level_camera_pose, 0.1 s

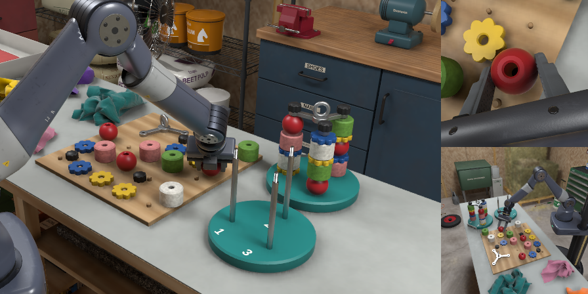R 2 683 1233, 2 80 60, 100 0 -3, 49. Base. Camera 719, 2 45 89, 100 -4 0
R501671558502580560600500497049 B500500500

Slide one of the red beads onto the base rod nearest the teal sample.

R501671558502580560600500497040
